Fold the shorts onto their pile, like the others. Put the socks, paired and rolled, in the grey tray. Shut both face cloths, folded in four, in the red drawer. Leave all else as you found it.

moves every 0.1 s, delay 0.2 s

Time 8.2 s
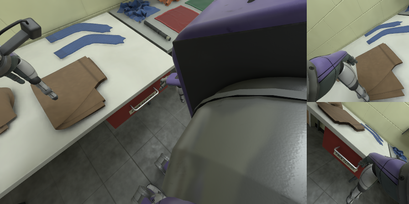C561 R523616326500600500420500561096t515488623i521606624m504606625r487607622e565503339 L423567302500600500580500439096t515512623i521394624m504394625r487393622e404529223 E447561

hold
E509497
E533490
E566480
E599469
E623462
E634458
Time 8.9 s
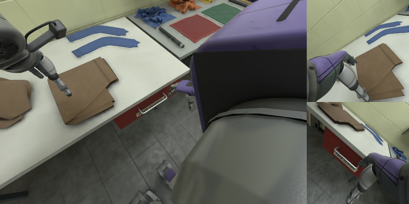C558 R537617320500600500431500573096t515488623i521606624m504606625r487607622e581504326 L435568313500600500569500427096t515512623i521394624m504394625r487393622e403530238 E456559

E630460
E611465
E578476
hold
hold
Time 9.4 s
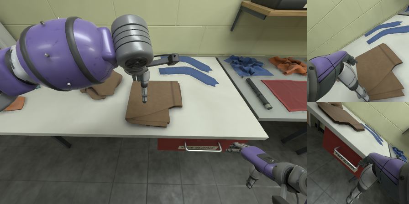C547 R582620277500600500490500600096t515488623i521606624m504606625r487607622e620507255 L497571334500600500510500400096t515512623i521394624m504394625r487393622e425533294 E494547

hold
hold
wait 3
E494497
E472490
E439479
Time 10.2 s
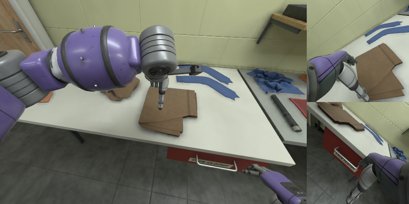C545 R586621269500600500500500600096t515488623i521606624m504606625r487607622e622508243 L507572333500600500500500400096t515512623i521394624m504394625r487393622e432534301 E500545

E406469
E382461
E374458
E385462
E412471
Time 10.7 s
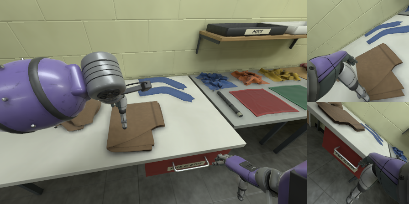C537 R564624298500600500461500592096t515488623i521606624m504606625r487607622e608510288 L466574326500600500539500408096t515512623i521394624m504394625r487393622e410536267 E477537

hold
hold
hold
hold
hold
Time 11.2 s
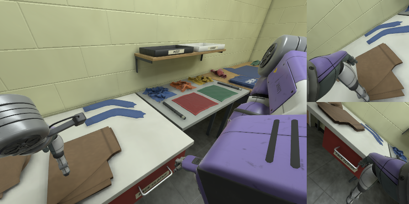C530 R535626315500600500430500571096t515488623i521606624m504606625r487607622e579513322 L434577306500600500570500429096t515512623i521394624m504394625r487393622e403539230 E455530

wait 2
E503500
E517500
E542502
E573504
E603506
E629507
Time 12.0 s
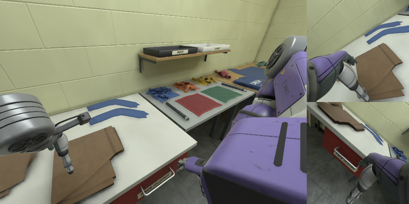C530 R540626313500600500434500575096t515488623i521606624m504606625r487607622e585513317 L438577310500600500566500425096t515512623i521394624m504394625r487393622e403539236 E459530

E649508
E661509
E663509
E656508
E641508
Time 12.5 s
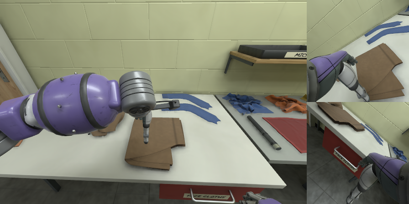C532 R584625270500600500496500600096t515488623i521606624m504606625r487607622e621512246 L502576331500600500504500400096t515512623i521394624m504394625r487393622e429538296 E497532

E619507
E590505
E558503
hold
hold
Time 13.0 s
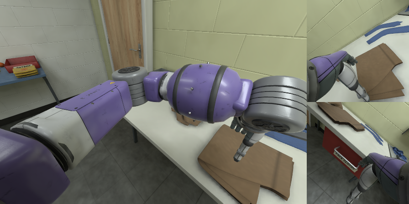C535 R590624205500600500563500577096t515488623i521606624m504606625r487607622e602511162 L570575305500600500437500423096t515512623i521394624m504394625r487393622e491537327 E539535

hold
hold
hold
hold
L485502509500502500500
L469504518500504500500
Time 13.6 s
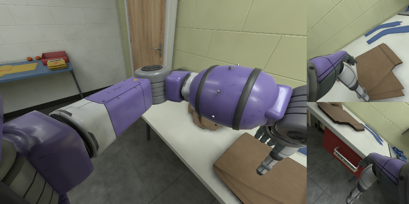C535 R587624196500600500571500570096t515488623i521606624m504606625r487607622e594511152 L577575297500600500429500430096t515512623i521394624m504394625r487393622e501537328 E545535

L462504523500505500500
L463503523500505500500
L464504522500505500500e451500513
L464505521500505500500e449499510
L462504522500505501500e448499506
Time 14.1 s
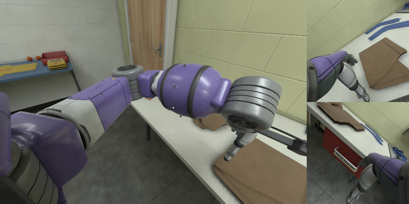C535 R587624196500600500571500570096t515488623i521606624m504606625r487607622e594511152 L561577307500600500424500435096t515512623i521394624m504394625r487393622e484539335 E545535

L463504522500505501500e446500503
L463505523499505500500e444499498
L463505522499505500500
L463504523500505500500
L463504522500505500500
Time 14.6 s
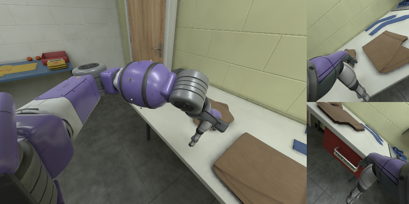C535 R587624196500600500571500570096t515488623i521606624m504606625r487607622e594511152 L541579319500600500418500443096t515512623i521394624m504394625r487393622e455539337 E545535

L463504523500505501500
L464504522500504501500
L463504523500504500500
L463504523500505500500
L463505522500505500500
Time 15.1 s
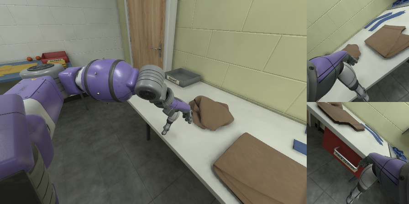C535 R587624196500600500571500570096t515488623i521606624m504606625r487607622e594511152 L521582331500600500413500451096t515512623i521394624m504394625r487393622e428537330 E545535

L463505522500505500500
L463504522500505500500
L463504522500505500500
L463505523500505500500e480494479
L463505523500505501500e484497482
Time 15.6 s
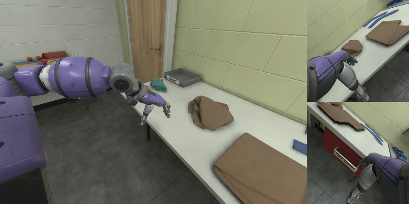C535 R587624196500600500571500570096t515488623i521606624m504606625r487607622e594511152 L502584343501600500409500459096t515512623i521394624m504394625r487393622e408532316 E545535

L464504522500505501500e488498485
L463504522500505500500
L462505522501505500500
L463505522501505501500
L464505522500505501500
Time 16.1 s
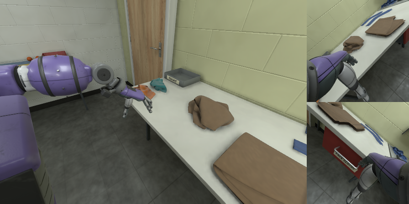C535 R587624196500600500571500570096t515488623i521606624m504606625r487607622e594511152 L482586355501600500405501467096t515512623i521394624m504394625r487393622e400529307 E545535

L466504521500505500500
L479502513
hold
hold
hold
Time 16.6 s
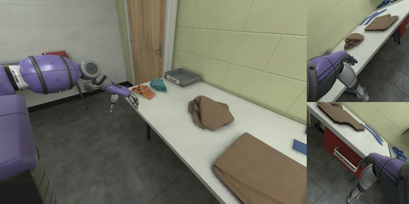C535 R587624196500600500571500570096t515488623i521606624m504606625r487607622e594511152 L466588365501600500403501474096t515512623i521394624m504394625r487393622e398529304 E545535

hold
E497500
E481504
E452511
E421519
E402523
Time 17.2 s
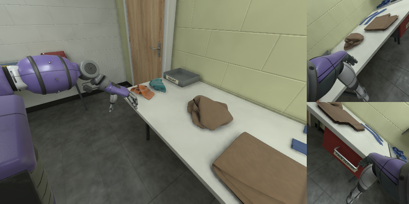C535 R587624197500600500570500572096t515488623i521606624m504606625r487607622e595511154 L464588364501600500404501473096t515512623i521394624m504394625r487393622e396529302 E544535

E404523
E427517
hold
hold
hold
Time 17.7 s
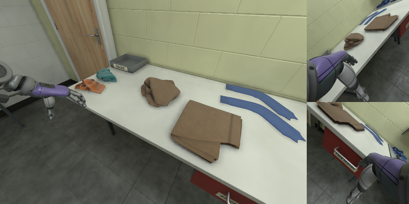C541 R593622238500600500533500595096t515488623i521606624m504606625r487607622e619509202 L410586336500600500425501434096t515512623i521394624m504394625r487393622e376527251 E519541

hold
hold
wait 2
R513488499500497500500
R526476498500493500500
R532470498500492500500
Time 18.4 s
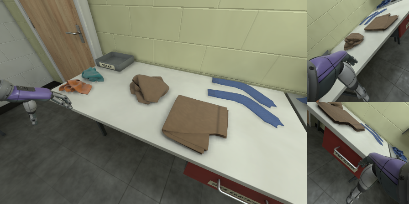C542 R592622244500600500527500596096t515488623i521606624m504606625r487607622e621508210 L404585331500600500429501429096t515512623i521394624m504394625r487393622e375526244 E515542

R531471497500493500500
R526476497500494500500e483473476
R521481498500495500500e486483469
R518483499500495500500e487493456
R515485501499496500500e488506441
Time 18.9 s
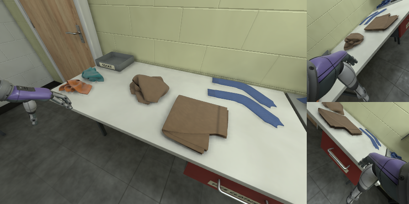C542 R607608243500600500514500599096t515488623i521606624m504606625r487607622e611488206 L404586331500600500429501429096t515512623i521394624m504394625r487393622e375526244 E515542

R509488506500497500500e491521436
R506490511500497499500e493531443 Le500503500
R504491513500497500500e495532459
R503490514500497500500e498524475
R503487516500496500500e501514489
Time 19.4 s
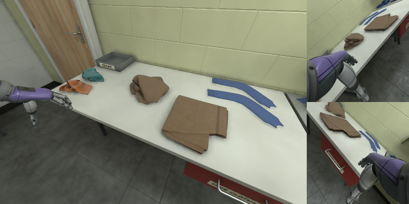C542 R614601245500600500507500600096t515488623i521606624m504606625r487607622e605494178 L404586331500600500429501429096t515512623i521394624m504394625r487393622e375527244 E515542

R506482522500494500500e505513497
R508477530500492500500e509516502
R509474533500491500500
R509474534501491500500
R508474533501491500500
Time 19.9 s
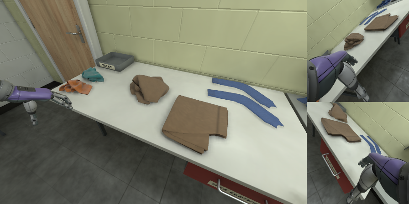C542 R617593256500600499497501600096t515488623i521606624m504606625r487607622e607504171 L404586331500600500429501429096t515512623i521394624m504394625r487393622e375527244 E515542

R507476530500492500500
R505485518
hold
hold
hold
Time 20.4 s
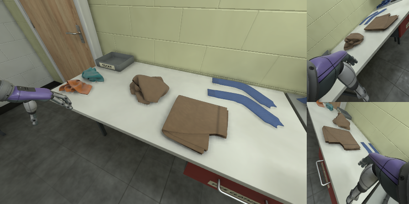C542 R620581271500600499483501599096t515488623i521606624m504606625r487607622e613512178 L404586331500600500429500429096t515512623i521394624m504394625r487393622e375527243 E515542

hold
hold
R500501500
hold
hold
hold
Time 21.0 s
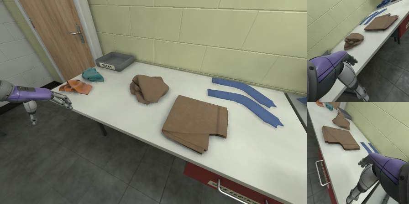C542 R621581271500600500484500599096t515488623i521606624m504606625r487607622e613512178 L404586331500600500429501429096t515512623i521394624m504394625r487393622e375527244 E515542

B500501500
B501503499
B503507498
R500500501 B504511497
B505514497
B507517496
B508520495
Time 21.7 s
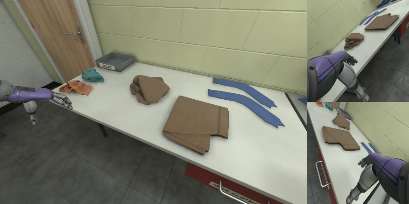C542 R621581271500600500484500599096t515488623i521606624m504606625r487607622e613512178 L404586331500600500429500429096t515512623i521394624m504394625r487393622e374527244 E515542

B509523494
B510526493
B511528492
B512531492
B513533492
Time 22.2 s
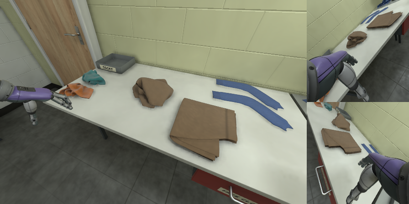C542 R621581271500600500484500599096t515488623i521606624m504606625r487607622e613512178 L404586331500600500429501429096t515512623i521394624m504394625r487393622e375527244 E515542

B513535491
B514536490
B515538490
B515538491
B515539490
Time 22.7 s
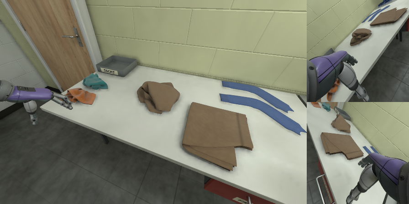C542 R621581271500600500484500599096t515488623i521606624m504606625r487607622e614512178 L404586331500600500429501429096t515512623i521394624m504394625r487393622e375527244 E515542

B515539490
B515540490
B515539490
B515538490
B515538490
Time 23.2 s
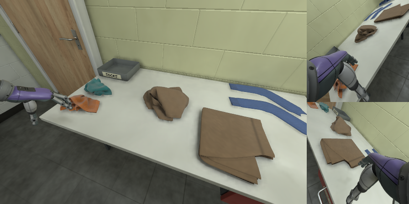C542 R621581271500600500484500599096t515488623i521606624m504606625r487607622e614512178 L404586331500600500429501429096t515512623i521394624m504394625r487393622e375527244 E515542

B515537490
B514535491
B513533492
B512531492
B511529492
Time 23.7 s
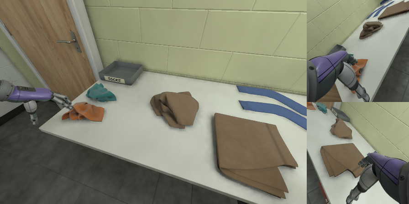C542 R621581271500600500484500599096t515488623i521606624m504606625r487607622e614512178 L404586331500600500429501429096t515512623i521394624m504394625r487393622e375527243 E515542

B510527493
B509524494
B508521495
B507518495
B506514496
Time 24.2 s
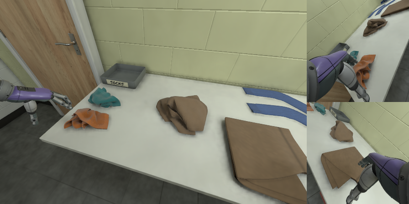C542 R621581271500600500484500599096t515488623i521606624m504606625r487607622e614512178 L404586331500600500429501429096t515512623i521394624m504394625r487393622e375527243 E515542

B504511497
B503508498
hold
hold
hold
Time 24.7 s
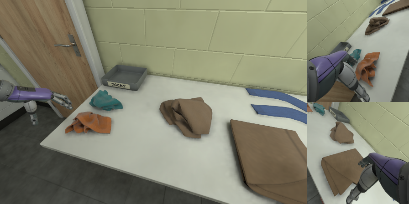C542 R621581271500600500484500599096t515488623i521606624m504606625r487607622e614512178 L404586331500600500429501429096t515512623i521394624m504394625r487393622e375527244 E515542

hold
hold
hold
hold
hold
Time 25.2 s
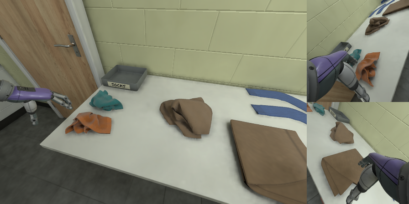C542 R621581271500600500484500599096t515488623i521606624m504606625r487607622e614512178 L404586331500600500429501429096t515512623i521394624m504394625r487393622e375527244 E515542

E493506
E473523
E450543
E439553
E451543
hold
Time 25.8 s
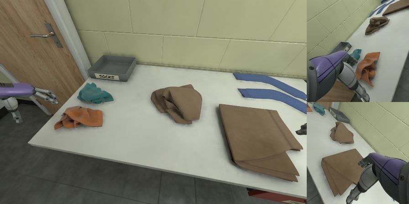C548 R615579287500600500471500596096t515488623i521606624m504606625r487607622e619510194 L392584319500600500439501421096t515512623i521394624m504394625r487393622e374525229 E508548

hold
hold
hold
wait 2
R485501509500501500500t500501500i500499500m500499500r500499500
R471502517500502500500t500506501i500494501m500493500r500493500
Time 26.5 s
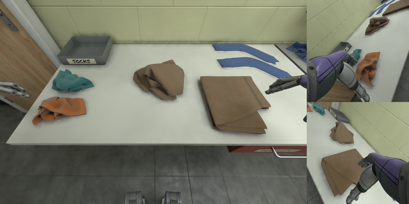C555 R606577304500600500459500591096t515488623i521606624m504606625r487607622e623508212 L381582305500600500450501414096t515512623i521394624m504394625r487393622e376523214 E500555

R473502516500502500500t500511501i500489501m500488500r500488500e503500519
R484501510t500515501i500486501m500488500r500488500e499489515
R491500505501502500500t500513500i500488500m500488500r500488500e493471514
R490500505t500512500i500489500m500488500r500488500e486455522
R487501507500500500500t500512500i500489500m500488500r500488500e483457528
